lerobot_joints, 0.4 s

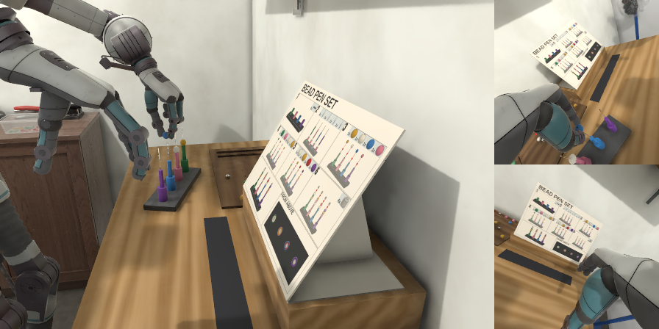R joints 67 85 -75 136 -136 60 -118, 489 -349 288, 0 0 -100, 100 0 0, 119, tips 21 -14 152, 30 130 154, 6 130 155. L joints 55 60 -73 133 34 -63 50, 486 139 194, 0 1 -100, -89 45 0, 5, tips 22 -39 153, 25 -73 155, 9 -56 81. Torso joints 566. Base. Camera 720 -845 482, -1 93 -37, 100 1 -1
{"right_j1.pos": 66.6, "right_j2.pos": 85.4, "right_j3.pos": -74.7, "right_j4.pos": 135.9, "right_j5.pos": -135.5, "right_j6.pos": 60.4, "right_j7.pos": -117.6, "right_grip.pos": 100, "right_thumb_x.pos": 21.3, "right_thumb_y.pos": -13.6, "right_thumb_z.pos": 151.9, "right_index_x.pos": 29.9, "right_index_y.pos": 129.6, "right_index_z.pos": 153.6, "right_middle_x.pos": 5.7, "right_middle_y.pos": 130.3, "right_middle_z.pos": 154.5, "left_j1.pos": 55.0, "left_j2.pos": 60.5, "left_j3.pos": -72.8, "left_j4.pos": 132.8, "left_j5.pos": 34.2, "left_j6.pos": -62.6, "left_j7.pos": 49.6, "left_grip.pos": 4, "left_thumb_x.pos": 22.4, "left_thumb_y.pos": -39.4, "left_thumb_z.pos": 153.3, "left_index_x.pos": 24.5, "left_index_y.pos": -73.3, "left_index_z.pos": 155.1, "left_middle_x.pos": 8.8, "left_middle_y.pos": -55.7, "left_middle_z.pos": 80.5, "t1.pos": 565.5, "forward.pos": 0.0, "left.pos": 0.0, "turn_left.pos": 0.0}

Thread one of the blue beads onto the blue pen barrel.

{"right_j1.pos": 66.6, "right_j2.pos": 85.4, "right_j3.pos": -74.7, "right_j4.pos": 135.8, "right_j5.pos": -135.5, "right_j6.pos": 60.3, "right_j7.pos": -117.6, "right_grip.pos": 100, "right_thumb_x.pos": 21.2, "right_thumb_y.pos": -13.5, "right_thumb_z.pos": 151.9, "right_index_x.pos": 30.0, "right_index_y.pos": 129.5, "right_index_z.pos": 153.6, "right_middle_x.pos": 5.7, "right_middle_y.pos": 130.2, "right_middle_z.pos": 154.5, "left_j1.pos": 53.9, "left_j2.pos": 60.5, "left_j3.pos": -73.0, "left_j4.pos": 132.0, "left_j5.pos": 33.2, "left_j6.pos": -61.2, "left_j7.pos": 49.7, "left_grip.pos": 0, "left_thumb_x.pos": 23.6, "left_thumb_y.pos": -46.0, "left_thumb_z.pos": 151.6, "left_index_x.pos": 25.4, "left_index_y.pos": -67.2, "left_index_z.pos": 153.3, "left_middle_x.pos": 8.8, "left_middle_y.pos": -55.2, "left_middle_z.pos": 80.8, "t1.pos": 565.5, "forward.pos": 0.2, "left.pos": 0.0, "turn_left.pos": 0.0}
